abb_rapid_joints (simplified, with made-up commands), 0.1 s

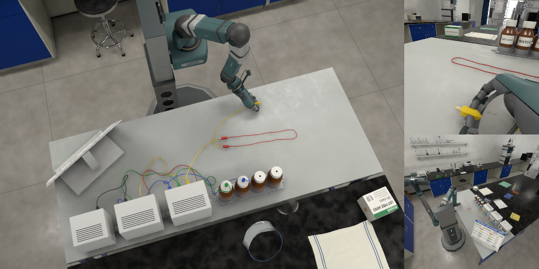R joints 52 53 140 -62 51, 346 -313 4, 59 0 -81, -1 -100 -1, 2, tips 17 34 106, 19 58 106, 7 44 65. Torso joints 661. Base. Camera -120 -1267 1943, 7 40 -91, 97 -23 -3
MoveAbsJ [52.4,53.1,139.9,-62.4,50.5], v10, fine, tool0;
g_MoveTo 2.2;
Set_thumb [17.3,34.0,105.8];
Set_index [19.2,58.1,106.2];
Set_middle [6.7,44.2,64.7];
Set_torso [661.1];
Set_base [0.0,0.0,0.0];

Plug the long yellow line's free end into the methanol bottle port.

MoveAbsJ [53.0,47.7,141.8,-59.4,48.0], v300, fine, tool0;
g_MoveTo 0.0;
Set_thumb [19.4,47.0,99.3];
Set_index [20.5,47.1,101.2];
Set_middle [6.7,45.3,62.2];
